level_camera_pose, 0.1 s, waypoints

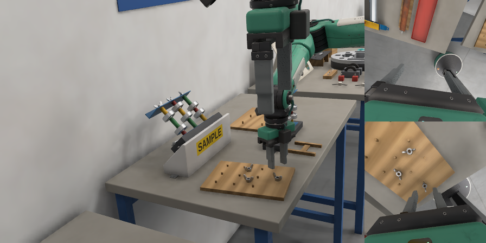R 240 537 1105, 1 100 0, 85 0 52, 40. L 121 158 555, 0 100 0, 43 0 90, 110. Base. Camera 611, -3 32 95, 99 10 0
R560634526501600500585500552040 L530540389500600500543500590110 B500500500

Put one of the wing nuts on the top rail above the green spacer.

R560643526500600500586500551026 L530539389500600500543500590110
